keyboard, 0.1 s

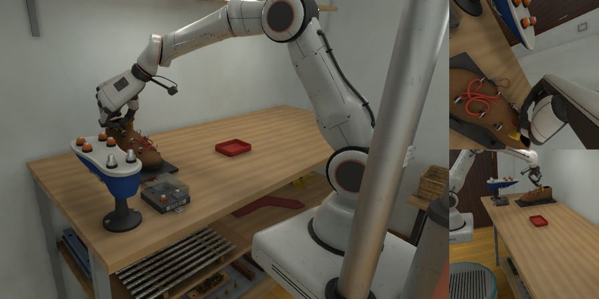R -339 323 967, -25 84 47, -75 14 -65, 0, tips 25 56 155, 27 74 157, 10 63 92, -14 60 82, -31 58 74. Base. Camera 445, 2 37 93, 100 -4 0

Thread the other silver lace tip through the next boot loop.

> f1 s2 k1 l1
